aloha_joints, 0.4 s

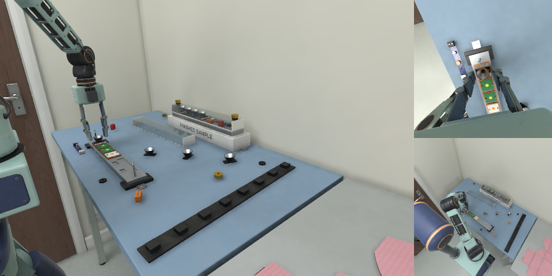R joints -70 42 -23 101 23 42 -54, 341 399 63, 0 0 -100, 100 -2 0, 46. Torso joints 409. Base. Camera 97 -579 355, 59 73 -34, 77 -64 -4
[-1.219, 0.730, -0.410, 1.760, 0.402, 0.734, -0.949, 0.33, 0.409, 0.000, 0.000, 0.000]

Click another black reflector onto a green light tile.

[-1.222, 0.639, -0.515, 1.817, 0.420, 0.793, -0.865, 0.36, 0.409, 0.000, 0.000, 0.000]
